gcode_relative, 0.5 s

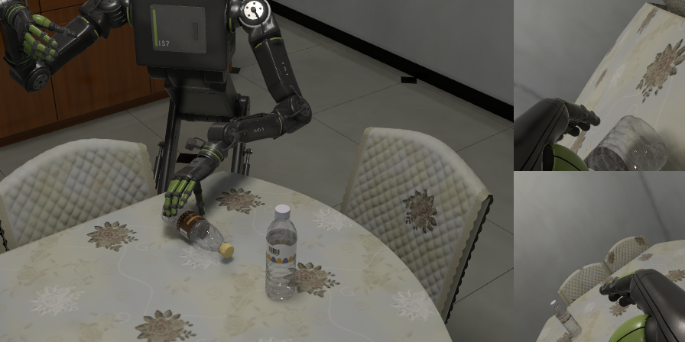R 524 -171 429, 3 94 -35, 99 1 12, 96, tips 15 -12 123, 21 106 124, 4 106 125, -13 107 122, -28 104 102. L 647 135 53, 53 2 -85, -71 57 -42, 96, tips 15 12 123, 21 -102 125, 4 -106 126, -13 -106 122, -28 -101 104. Camera 2057 517 1079, -84 -12 -53, -15 99 1

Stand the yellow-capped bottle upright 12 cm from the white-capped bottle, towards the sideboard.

T1 G91 G1 X0.0 Y0.3 Z0.0
T2 G91 G1 X18.4 Y36.3 Z38.7 A-12.9 B9.3 C-8.3 S96.0
T2 M100 (index) 0.0 -2.7 -1.2
